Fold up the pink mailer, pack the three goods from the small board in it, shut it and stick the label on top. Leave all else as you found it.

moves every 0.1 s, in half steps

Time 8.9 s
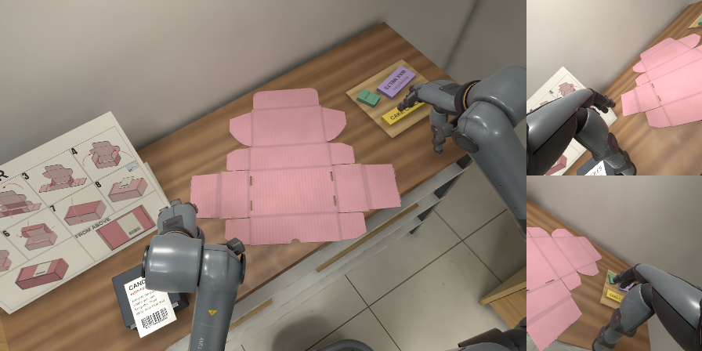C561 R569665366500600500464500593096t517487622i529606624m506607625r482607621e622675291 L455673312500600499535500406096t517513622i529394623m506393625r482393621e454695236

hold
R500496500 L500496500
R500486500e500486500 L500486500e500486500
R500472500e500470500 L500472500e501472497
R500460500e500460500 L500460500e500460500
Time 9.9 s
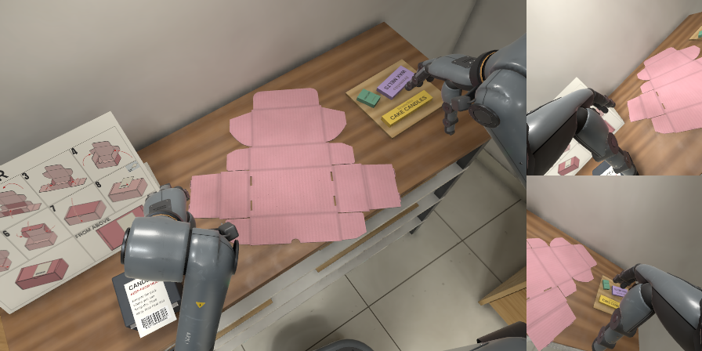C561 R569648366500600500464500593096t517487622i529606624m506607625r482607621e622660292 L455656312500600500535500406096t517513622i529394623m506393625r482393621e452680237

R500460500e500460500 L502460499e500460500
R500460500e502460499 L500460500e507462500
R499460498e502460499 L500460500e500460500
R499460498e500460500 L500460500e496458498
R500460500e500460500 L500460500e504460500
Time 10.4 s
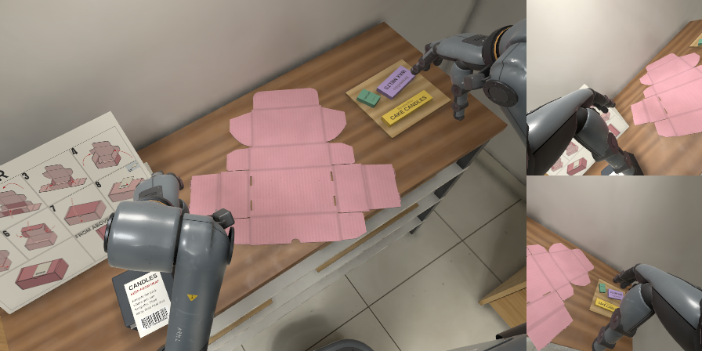C561 R569637366500600500464500593096t517487622i529606624m506607625r482607621e622649292 L455645313500600500535500406096t517513622i529394623m506393625r482393621e452668237

R500460500e500460500 L500460500e506460501
R500464500e501462497 L500464500e509464496
R500476500e502468492 L499476498e510468489
R500490500 L499490498e503484491
L500498500
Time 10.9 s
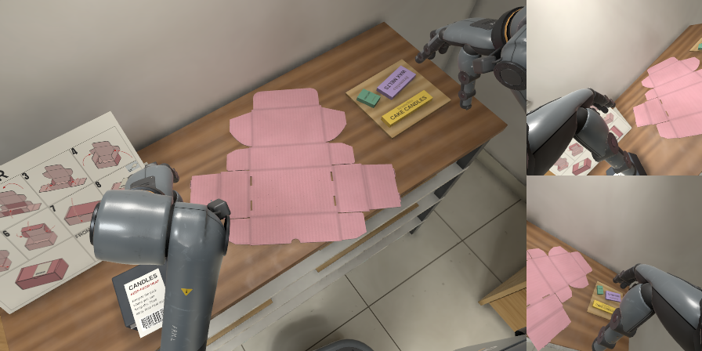C561 R569630366500600500464501593096t517487622i529606623m506607625r482607621e622640291 L455638312500600499535500406096t517513622i529394623m506393625r482393621e454660235

hold
hold
hold
hold
B500500504
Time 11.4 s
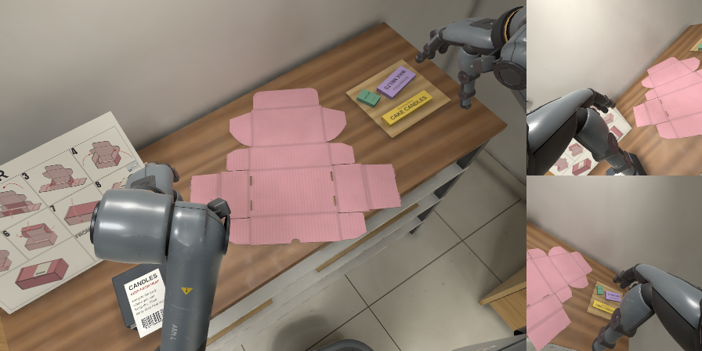C561 R569630366500600500464500593096t517487622i529606623m506607625r482607621e622640291 L455638312500600499535500406096t517513622i529394623m506393625r482393621e454660236

B499500512
B499500523
B498500533
L496500498 B498500541
R496498498 B497500548
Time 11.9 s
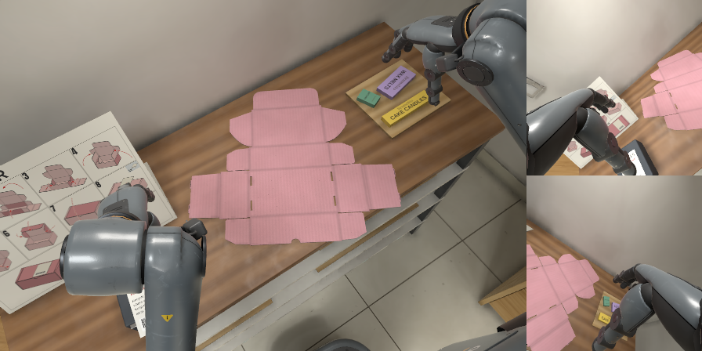C561 R553630368500600500454500589096t517487622i529606623m506607625r482607621e615640298 L445638302500600499545500411096t517513622i529394623m506393625r482393621e453660227

B497500555
B496500562
B496500568
R497498499 B496500572
L498500497 B496500576
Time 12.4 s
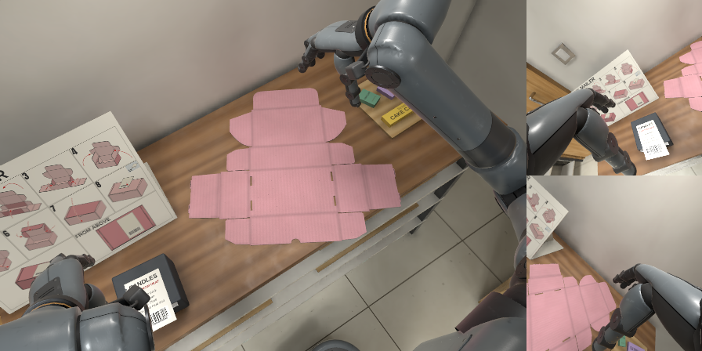C561 R516630366500600500434500575096t517487622i529606623m506607625r482607621e595640314 L428638276500600499566500425096t517513622i529394623m506393625r482393621e454660206

B495500579
B495500581
L502498499 B495500581
R502500499 B495500581
B496500579
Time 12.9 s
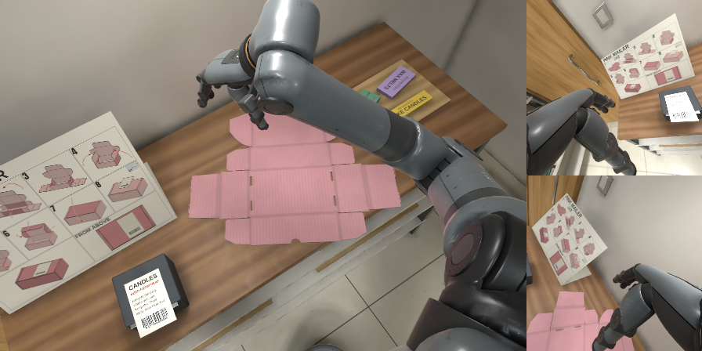C561 R474630352501600500414501551096t517487622i529606623m506607625r482607621e564640325 L417638239500600499585500448096t517513622i529394623m506393625r482393621e463660181

B496500576
B496500573
B496500566
B496500560
B496500554
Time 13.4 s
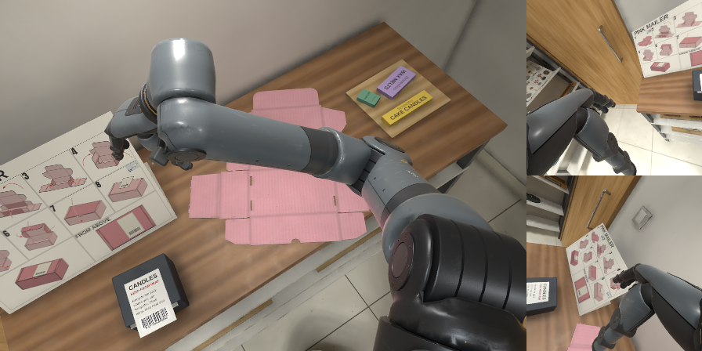C561 R442630330501600500404501528096t517487622i529606623m506607625r482607621e536640328 L417638206500600499596500471096t517513622i529394623m506393625r482393621e477660162

B497500546
R501500502 L501500502 B498500537
L499500503 B498500528
R502500503 B499500519
B500500509
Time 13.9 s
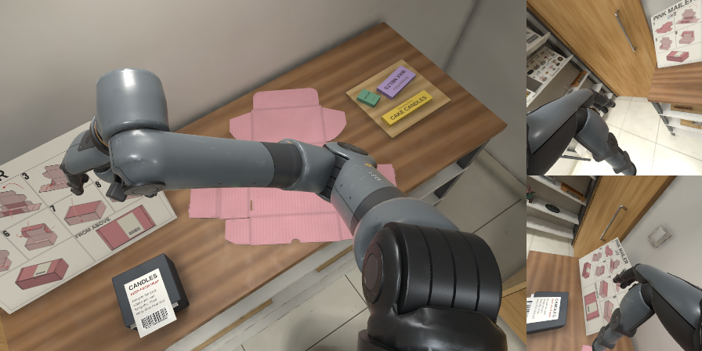C561 R431630318500600500401500516096t517487622i529606623m506607625r482607621e522640326 L419638192500600500598500483096t517513622i529394623m506393625r482393621e485660153

L502498503 B497500500
R501500502 L499500503 B488500490
B476500480
B465501471
R514494500 L514494500 B455501464
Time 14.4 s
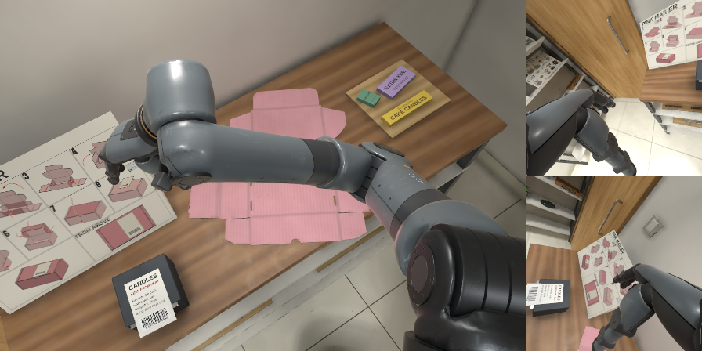C561 R449630323501600500403501523096t517487622i529606623m506607625r482607621e537640325 L429639199501600499597499476096t517513622i529394623m506393625r482393621e492660155

B447502458
B441502454
B438503451
L499500498 B437503451
B438503452
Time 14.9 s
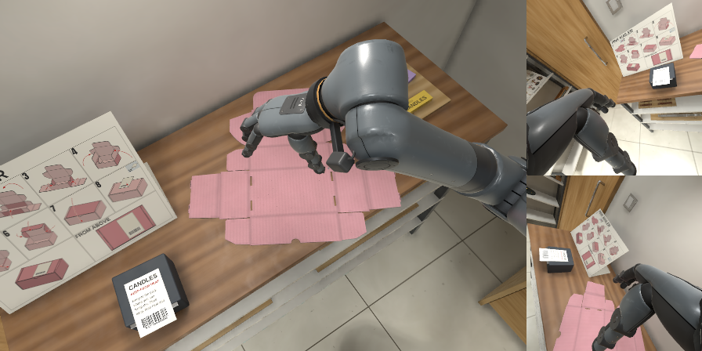C561 R504630329500600500408500540096t517487622i529606623m506607625r482607621e589640315 L461638211500600499591500459096t517513622i529394623m506393625r482393621e513660156

B443502457
B450502461
B460501468
B469501476
B481501486
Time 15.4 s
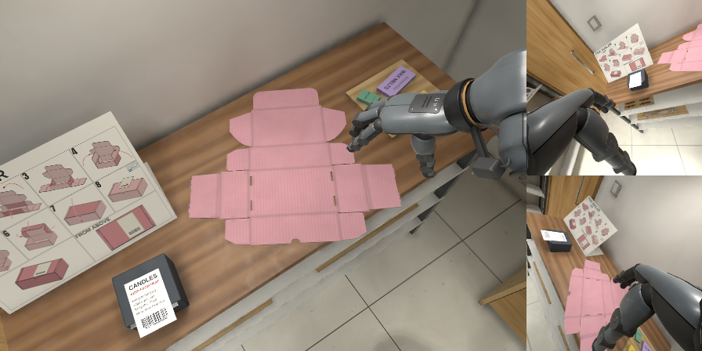C561 R542630327500600500414500552096t517487622i529606623m506607625r482607621e627640302 L485638215500600499585500448096t517513622i529394623m506393625r482393621e530660154

R491502501 L494502499 B494500494
B505500492
B516500480
R496504505 L494502506 B527499463
R500504507 B536499449
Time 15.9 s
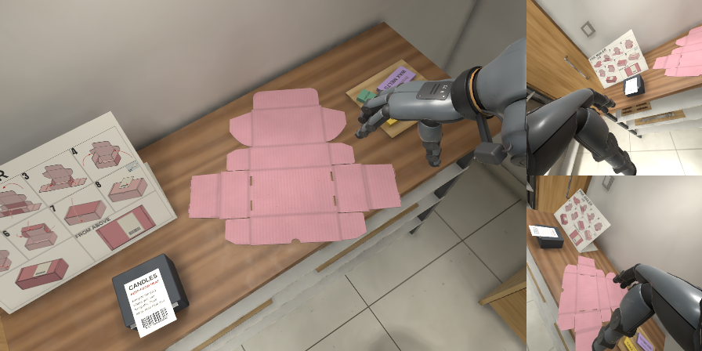C561 R545630335500600500418500558096t517487622i529606623m506607625r482607621e630640303 L480638227500600500581500441096t517513622i529394623m506393625r482393621e524660161

R503504508 B543498439
R502502506 L500502507 B549497432
B553496427
R501500502 B556496426
B556496427
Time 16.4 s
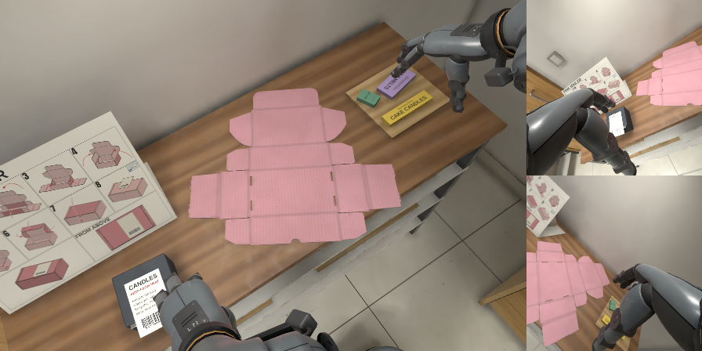C561 R563630364500600500436500577096t517487622i529606623m506607625r482607621e637640309 L472638277500600500563500422096t517513622i529394623m506393625r482393621e498660199

B554496429
L503498501 B549496435
B544497444
R501498494 B536498455
B527498466
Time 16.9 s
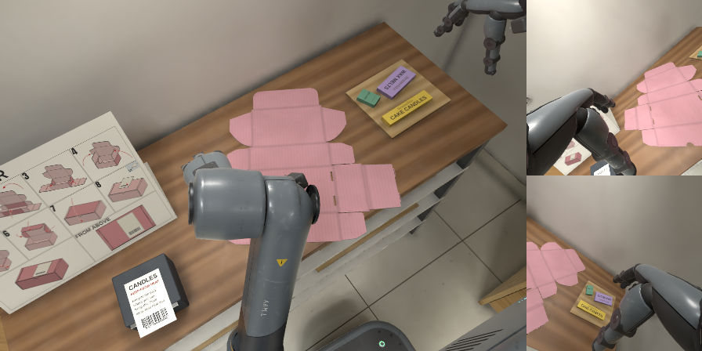C561 R584631384500600499455501589096t517487622i529606623m506607625r482607621e643640314 L476638320500600499544499410096t517513622i529394623m506393625r482393621e483660240

L498498494 B517499479
R500496493 B507499493
R498496494 L499498491
hold
hold
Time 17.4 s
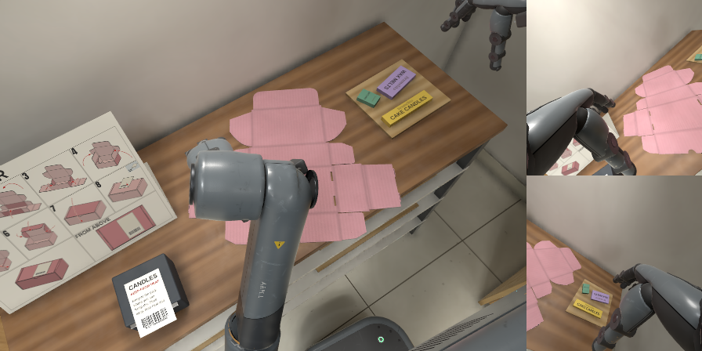C561 R586630385500600500457500590096t517487622i529606623m506607625r482607621e644640315 L476638322500600500542500409096t517513622i529394623m506393625r482393621e482660246

hold
hold
Lm500501500 B500500500
Lm500515500r501508501
Lm500547486r503537497
